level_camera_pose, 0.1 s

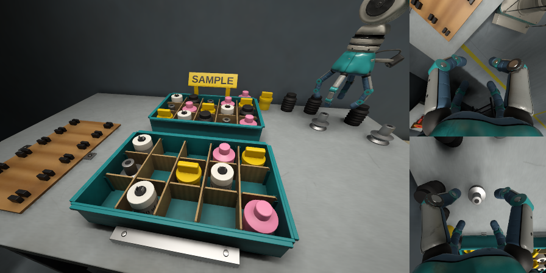R 391 180 428, 0 100 -1, -81 0 -58, 79, tips 0 -46 123, 46 0 123, 0 46 123, -46 0 123. L -459 84 60, 0 100 1, 99 0 -12, 56, tips 0 35 123, 35 0 123, 0 -34 123, -35 0 123. Base. Head -23 37. Camera 282, 0 60 80, 100 0 0
R598545357500600499419500442079t500500500i500500500m500500500r500500500 L385521265500600501599500488056t500500500i500500500m500500500r500500500 B500500500 E500500

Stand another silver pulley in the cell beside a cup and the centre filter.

R596550358500600499419500442058t500512500i488500500m500488500r512500500
